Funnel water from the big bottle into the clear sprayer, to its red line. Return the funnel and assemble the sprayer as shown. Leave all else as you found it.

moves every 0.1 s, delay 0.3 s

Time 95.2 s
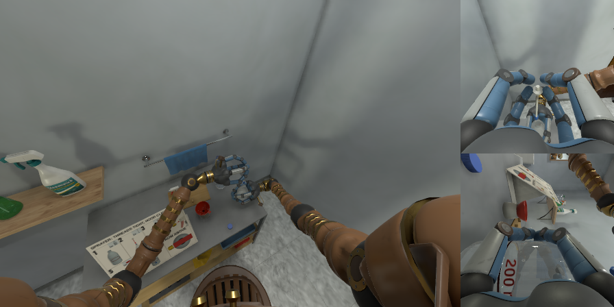C547 R505727368405499470480429567004t500482674i505496673m496506673r480502671e577662308 L519659372590515542540430440025t500521676i520500674m503477676r474503676e410675252

L500509498499500500500
L499514498
L499520498
L499525498
L499528498e501501496
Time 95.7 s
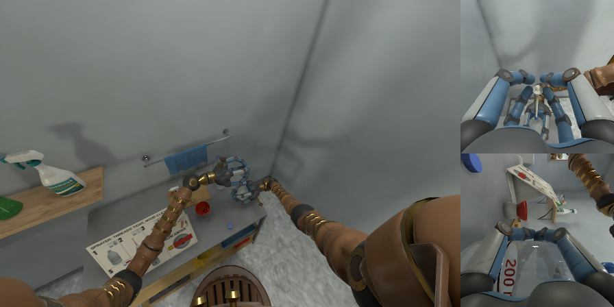C547 R505727368405499470479429567004t500482674i505496673m496506673r480502671e577662308 L520664372589518541541429443025t500521676i520500674m503477676r474503676e410675253

L499529499e500500497
L499529499
L499529498
L499529498
L499529498
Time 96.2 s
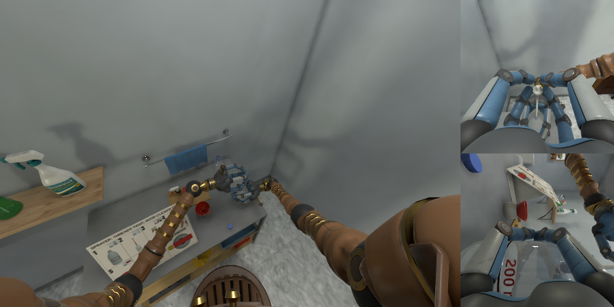C547 R505728368405499470479429567004t500482674i505496673m496506673r480502671e577662308 L520679372589518541541429443025t500521676i520500674m503477676r474503676e412676249

L499528498
L499526498
L499524498
L499518498
L499513498
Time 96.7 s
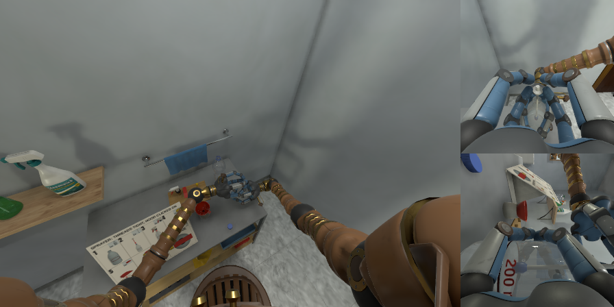C547 R505728368405499470479429567004t500482674i505496673m496506673r480502671e577662308 L520695372589518541541429443025t500521676i520500674m503477676r474503676e415677247

hold
L499502498
Lt500499500i499500500m498503499r504498499
hold
hold
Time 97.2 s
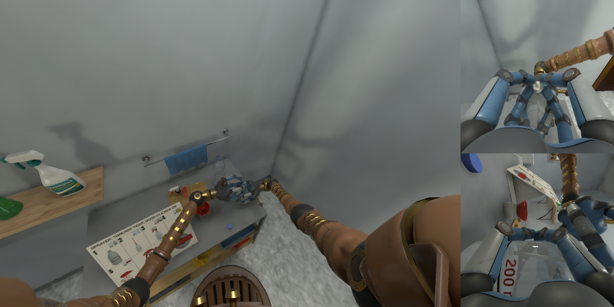C547 R505728368405499470480429567004t500482674i505496673m496506673r480502671e577662308 L520703372589518541541429443022t500521676i520500674m502479675r477502675e418677247

Lt500499500i499500500m497503499
Lt500510503i511500504m497488504r490497504
Lt500516503i517500504m496479505r482496505
Lt500515503i517500504m496475505r478496505
Lt500508501m497481503r482496503
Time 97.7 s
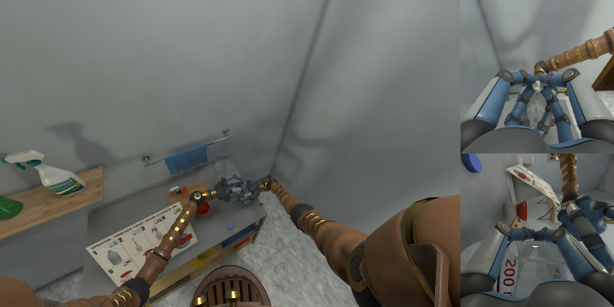C547 R505728368405499470480429567004t500482674i505496673m496506673r480502671e577662309 L520703372589518541541429443020t500520676i519500675m503481675r478503675e418677247

Lm500497500r496500500
Lm501505499r504501499
hold
Lm501504499r504501499
L498498498
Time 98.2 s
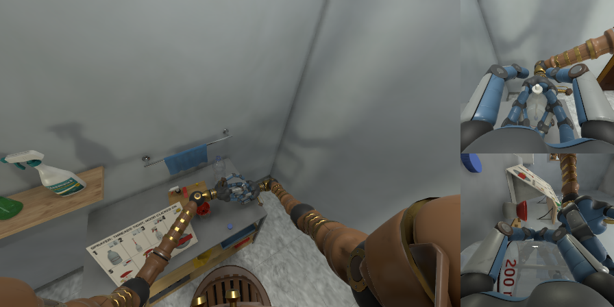C547 R505728368405499470480429567004t500482674i505496673m496506673r480502671e577662308 L520703372589518541541429443060t500537679i537500679m499457680r457499680e418677247

L492493495
L484487492
L479484490
L477484489500500501500
L470486491499500503500
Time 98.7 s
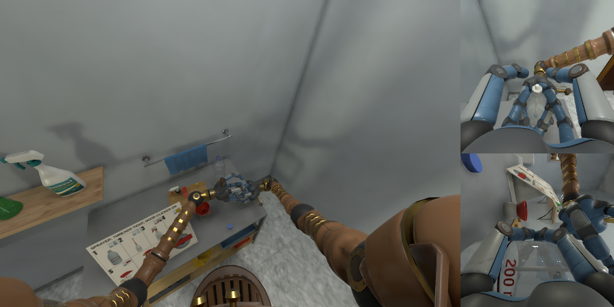C547 R505728368405499470480429567004t500482674i505496673m496506673r480502671e577662308 L517701371589518541541429443055t500537679i537500679m500462679r462500679e416677246

L463490494498501506500
L457497498496501509500
L453504503495501511500
L454509507495501513500
L456511509494501515500
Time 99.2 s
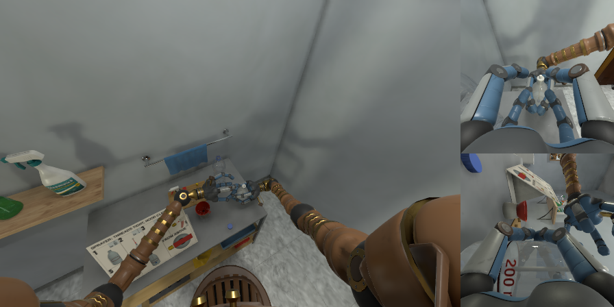C547 R505728368405499470480429567004t500482674i505496673m496506673r480502671e577662309 L501695367587526541546431445055t500537679i537500679m500462679r462500679e399672243

L458513509493500516500
L460514510493500517500
L462514510493500518500
L463513510493500518500e475474532
L463513510492500518500
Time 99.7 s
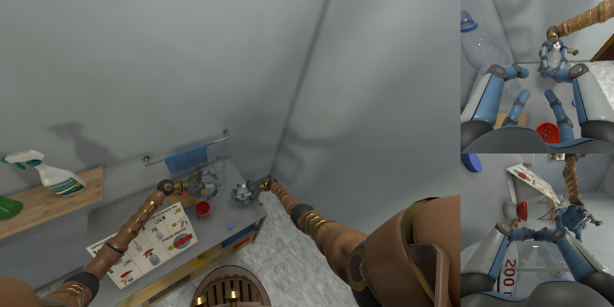C547 R505728368405499470479429567004t500482674i505496673m496506673r480502671e577662308 L476703372577553536564439453055t500537679i537500679m500462679r462500679e382663249

L463513509492501518500
L463512509493501518500
L462512509493500519500e488472534
L462512508492500518500e491472535
L461511508492500517500e495474533
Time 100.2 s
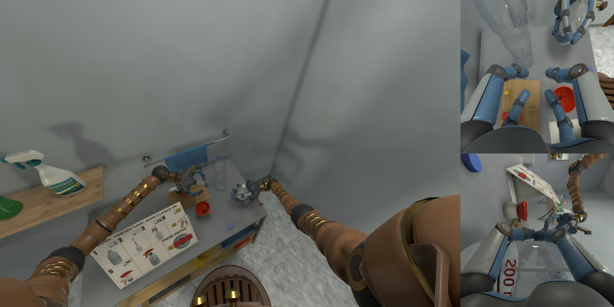C547 R505727368405499470479429567004t500482674i505496673m496506673r480502671e577662308 L456711377557578526579455459055t500537679i537500679m500462679r462500679e369649265

L459511508493501517500e497477531
L457511508494501517500e499478529
L457511507494500515500e501481526
L458510507494500513500e503483523
L462509506495501511500e504487519
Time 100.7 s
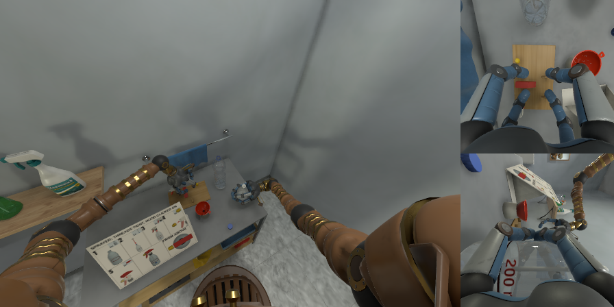C547 R505727368405499470479429567004t500482674i505496673m496506673r480502671e577662308 L430719382526596512591480463055t500537679i537500679m500462679r462500679e364635280

L468507505497501509500e504490515
L476506503498500506500e503493511
L483503501499500504500
L492501500
L498500499500500501500
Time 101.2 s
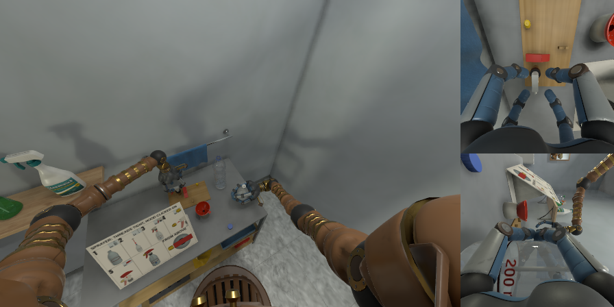C547 R505728368405499470479429567004t500482674i505496673m496506673r480502671e578662307 L409725385506600503593496463055t500537679i537500679m500462679r462500679e364627290

hold
L501499499
hold
hold
L501499499
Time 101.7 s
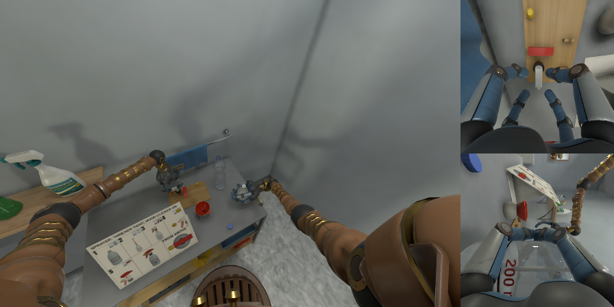C547 R505727368405499470479429567004t500482674i505496673m496506673r480502671e578662307 L405726386503600502593498463055t500537679i537500679m500462679r462500679e364626291

L502498499
hold
L501499499
hold
hold
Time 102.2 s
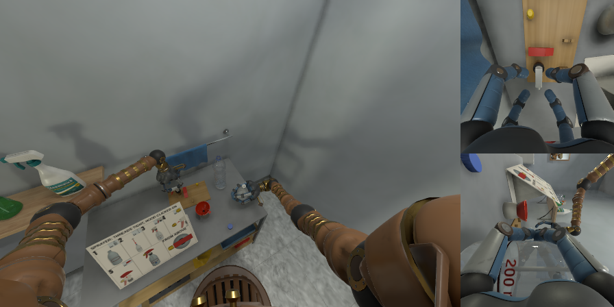C547 R505727368405499470479429567004t500482674i505496673m496506673r480502671e578662307 L406726386503600502593498463055t500537679i537500679m500462679r462500679e364626291

L504504499499500501500
L507511498499500502500
L506517498
L502521499500500501500
L501523499e513508507
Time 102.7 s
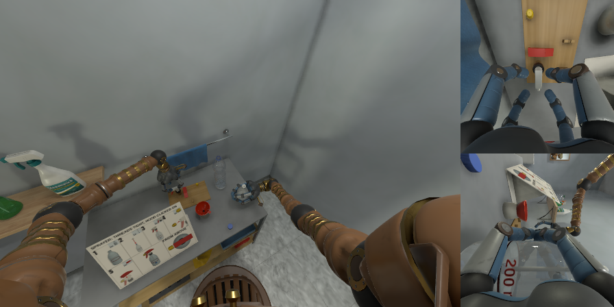C547 R505727368405499470479429567004t500482674i505496673m496506673r480502671e578662308 L407727386502600501593498463055t500537679i537500679m500462679r462500679e365626292

L501525499e513508507
L500522499
L500518499t500497500i497500500m500502500r503500500
L501513499t500491500i491500500m500508500r509500500
L501509499t500488500i487500500m500512500r512500500
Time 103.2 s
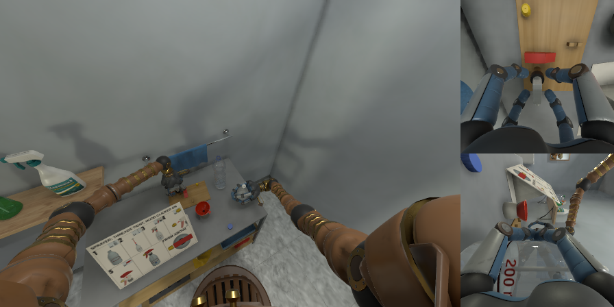C547 R505727368405499470479429567004t500482674i505496673m496506673r480502671e578662307 L407741386501600500593499463055t500537679i537500679m500462679r462500679e371631294

L500504499t500487500i487500500m500512500r513500500
Lt500487500i487500500m500512500r513500500
Lt500499500i493500500m500512500r511500500
Lt500495497i493500496m500506497r507500496
Lt500487491i482500488m500516489r517500488
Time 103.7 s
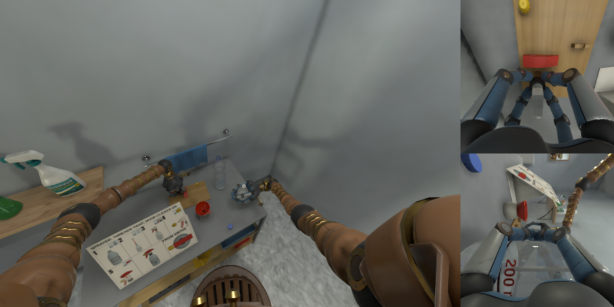C547 R505727368405499470479429567004t500482674i505496673m496506673r480502671e578662307 L408746386501600500593499463031t500524680i525500680m500474679r475500680e374634295

Lt500479488i472500482m500525483r527499482
Lt500478487i470500481m500527482r529500481
Lt500480488
hold
Lr528501483
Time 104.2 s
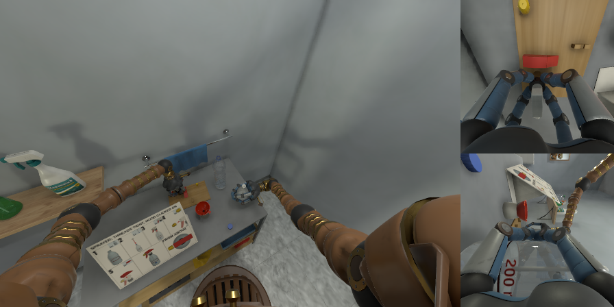C547 R505727368405499470479429567004t500482674i505496673m496506673r480502671e578662307 L408746386501600501593499463026t500522679i523500679m500476678r477500679e374634294

hold
hold
L500488499
L501477499e493490502
L502472498501499500500e490489500
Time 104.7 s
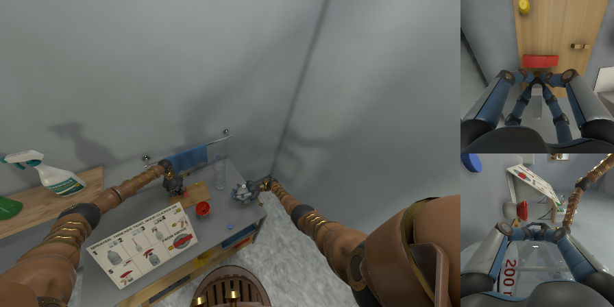C547 R505727368405499470479429567004t500482674i505496673m496506673r480502671e578662307 L408746386501600501593499463026t500522679i523500679m500477678r477500678e374634295

L506472498503498500500e489492496
L515472496507497500500e488497490
L527472495511496500500e490502485
L538477492513494500500e496510484
L546482490514493500500e503516486
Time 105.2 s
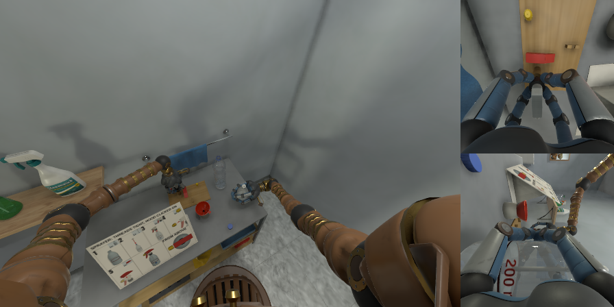C547 R505727367405499470479429567004t500482674i505496673m496506673r480502671e578662307 L409734386501600505594501465026t500522678i523500679m500477678r477500678e369630292

L550487488513493499500e509520488
L551490487512493499500e515522491
L551492486510492499500e519524493
L551492485509492498500e522524495
L550493483508492497500e524523496
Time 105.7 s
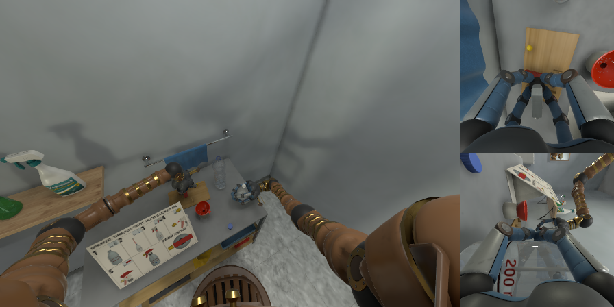C547 R505727368405499470479429567004t500482674i505496673m496506673r480502671e578662308 L432723382499596529597508478026t500522678i523500679m500477678r477500678e366636283

L550493481506493497500e526523498
L549491480504493497500e529522501
L548489481503492497500e532519504
L548487482500492497500e535516508
L548486482497492497500
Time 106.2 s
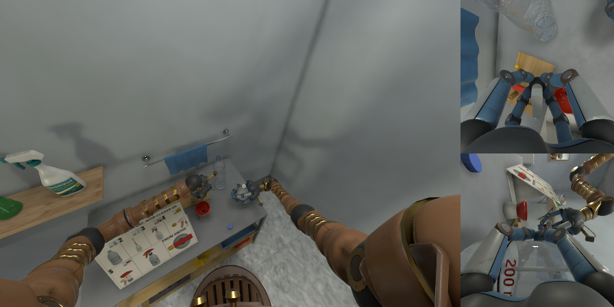C547 R505727368405499470479429567004t500482674i505496673m496506673r480502671e577662308 L460719374498591542600505493026t500522678i523500679m500477678r477500678e378649279

L546483486493493497500e545516513
L544481490491494498500e549513516
L539482495490495498500
L534484499489496498500
L532484503488496498500t500480489i471501482m499527484r528502483
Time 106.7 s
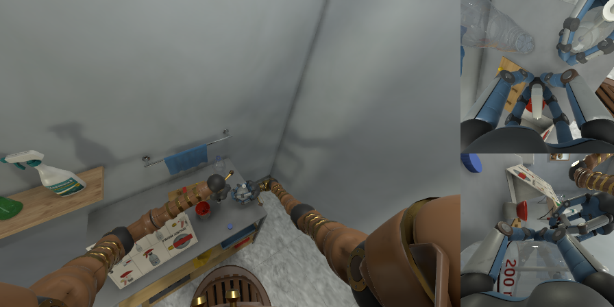C547 R505728368405499470479429567004t500482674i505496673m496506673r480502671e577662308 L486711366498593536600499508026t500522678i523500679m500477678r477500678e398659283

L533483505488497499500e533481539
L534482507488498499500e532476540
L532483508489498499500e532476535
L530485509491499499500e530478528
L523488507494499499500e523483520
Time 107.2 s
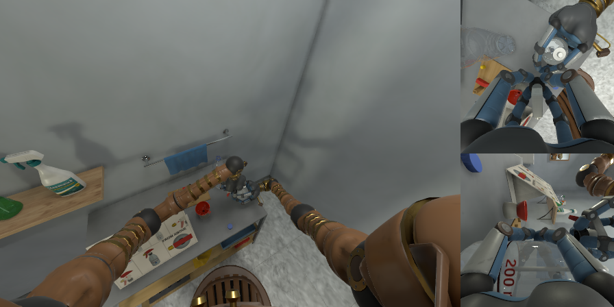C547 R505727368405499470479429567004t500482674i505496673m496506673r480502671e577662308 L505702366497599513599500516026t500522679i522500679m500477678r477500678e419656299

L516491504497500498500e515488513
L507494501
L501497500
hold
hold
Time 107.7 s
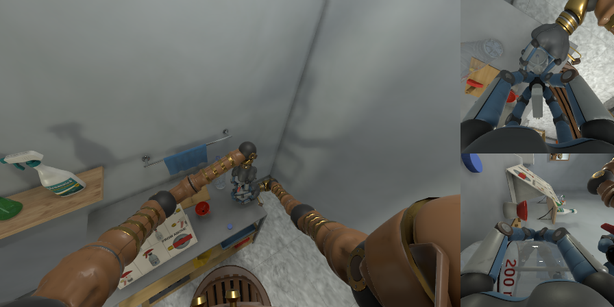C547 R505728367405499470480429567004t500482674i505496673m496506673r480502671e576662307 L519696369499600500598501518026t500522679i522500679m500477678r477500678e433645313

hold
hold
hold
L497499498
hold
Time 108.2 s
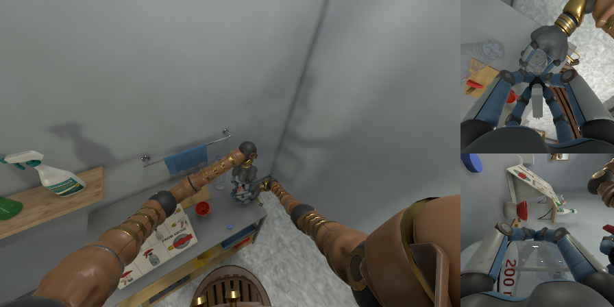C547 R505728368405499470480429567004t500482674i505496673m496506673r480502671e577662308 L519696370499600500598501518026t500522679i522500679m500477678r477500678e434645313

Li471502481m500526484
hold
L499500499
hold
L500500500
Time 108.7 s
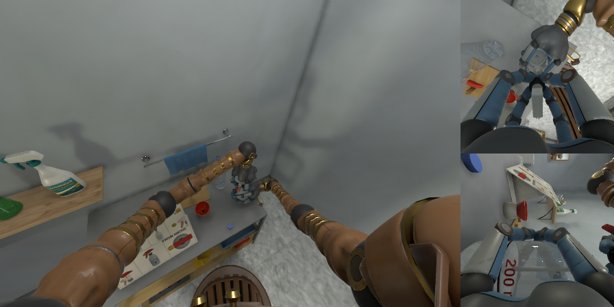C547 R505728368405499470480429567004t500482674i505496673m496506673r480502671e577662308 L519696370499600500598501518026t500522679i522500679m500477678r477500678e433645313

L501502501
L501503501501500500500
L501503501501500499500
L501502501501500499500
L501502501501500499500
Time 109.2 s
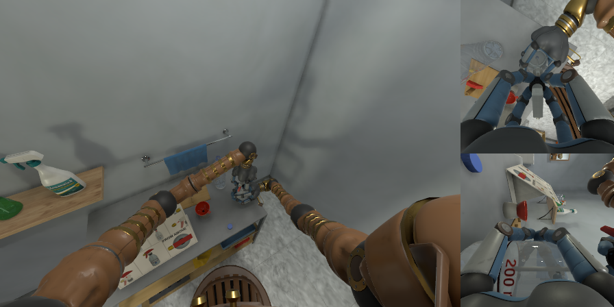C547 R505728368405499470480429567004t500482674i505496673m496506673r480502671e577662308 L519697370499600500598501518026t500522679i522500679m500477678r477500679e434645313

L501503501501500499500
L501503501501500499500
L501503501501500499500
L501503501
L501504500501500499500
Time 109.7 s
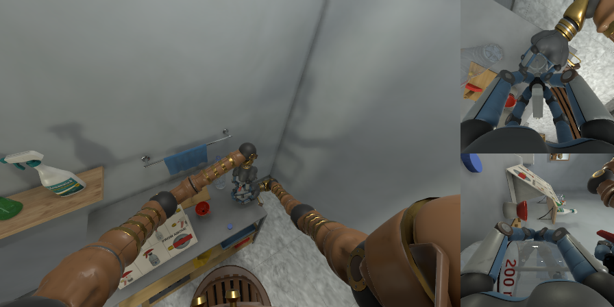C547 R505728368405499470480429567004t500482674i505496673m496506673r480502671e577662308 L520699372501600502598499518026t500522679i522500679m500477678r477500679e434646313

L500504499
L499504499
L499504499
L499505498
L499505498
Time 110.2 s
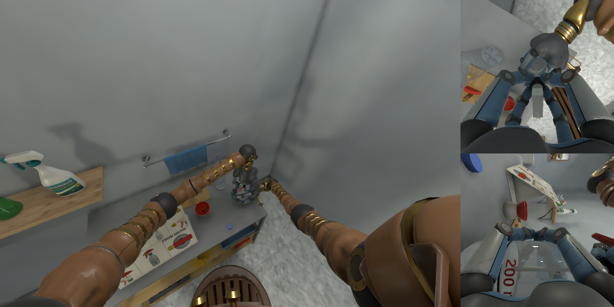C547 R505728368405499470480429567004t500482674i505496673m496506673r480502671e577662308 L521702373502600503598498517026t500522679i522500679m500477678r477500679e435647312

L498504499
L498503499
L499502499
L499502499
L499502498
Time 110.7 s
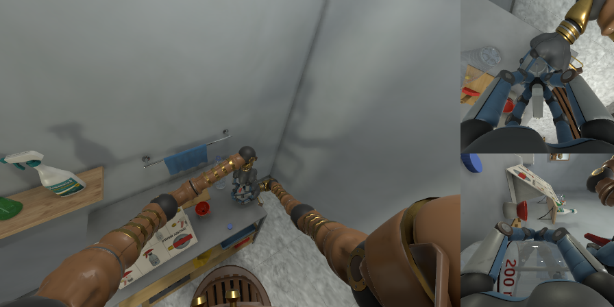C547 R505728368405499470480429567004t500482674i505496673m496506673r480502671e577662308 L521705373502600503598498518026t500522679i522500679m500477678r477500679e435648311

R499498498 L499499499
hold
hold
hold
hold
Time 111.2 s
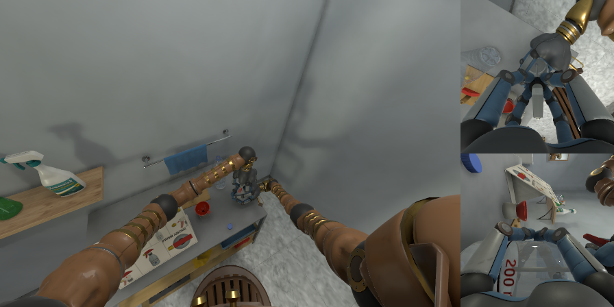C547 R505728367405498470480429567004t500482674i505496673m495506673r480501671e576662308 L521705373502600503598498518026t500522679i522500679m500477678r477501678e435648311

Li471503482m500525485
hold
L499500498500510500500
L499501498500524500500
L499502499500536500500e494487512
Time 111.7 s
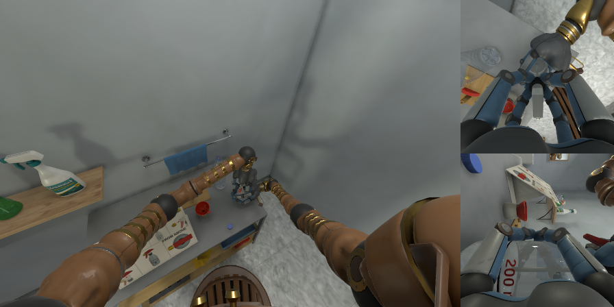C547 R505728367405498470480429567004t500482674i505496673m495506673r480501671e576662308 L521705373502600503598498518026t500522679i522500679m500477678r477501678e435648311

L499501499500545500500
L499500500499550500500
L499500499499551500500e495480517
L500500499499550500500
L500499499499549500500
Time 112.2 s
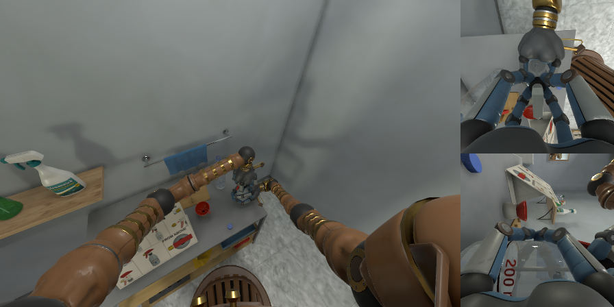C547 R505728367405498470480429567004t500482674i505496673m495506673r480501671e576662308 L521706373503600501590498457026t500523679i522501679m500477678r477501678e432644314

L500499499499548499500e499481515
L499499499499548499500
L499500499499548500500
L500500499499548500500e504481513
L500499499499548500500
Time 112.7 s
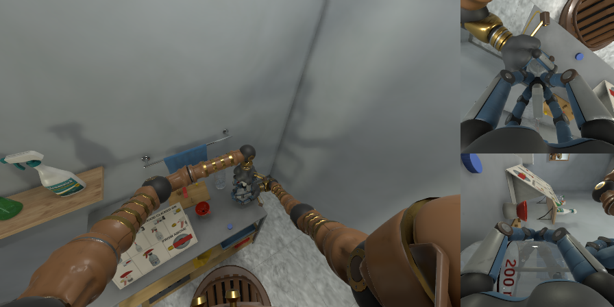C547 R505728367405498470480429567004t500482674i505496673m495506673r480501671e576662308 L521706373501600497517497402026t500523679i522501679m500477678r477501678e429633322

L499499499499548500500
L499500498499549500500e504484510
L499500498499550500500
L499499499499550500500e504484508
L499500498499550500500
